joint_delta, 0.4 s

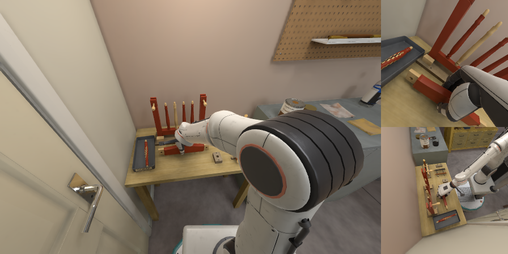R joints -25 6 126 -46 17 49, 561 210 32, 1 -1 -100, 99 16 1, 17, tips 21 46 176, 33 84 178, 9 85 178, -13 57 86, -29 57 78. Torso joints 366. Base. Head 0 41. Camera 26 157 680, 75 0 -66, 0 -100 0

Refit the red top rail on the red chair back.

R500427450656622271485t503531489i497485494m499485493r500501495l500501496 B500500500 E500500
